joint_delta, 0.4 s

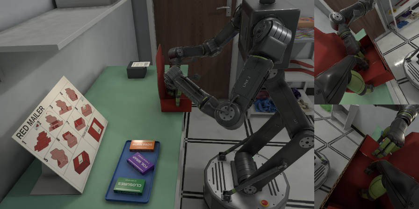R joints 33 27 -46 99 66 -73 -42, 414 -45 837, 1 0 -100, 6 100 0, 51, tips 15 14 124, 24 80 125, 7 79 125, -10 40 66, -21 39 60. L joints 30 35 -40 108 72 -75 -39, 401 85 879, 1 -5 -100, -11 99 -5, 51, tips 15 -14 125, 24 -80 126, 7 -80 126, -10 -40 66, -22 -39 60. Torso joints 463. Base. Camera 308 1133 1517, 16 -83 -53, -99 -13 -8

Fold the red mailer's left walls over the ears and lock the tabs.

R495501499495501502495485t502503500i500500500m499499500r500500499l500500499 L546470443483439438540499t500500500i500500500m500502499r500500500l500500500 B500500500
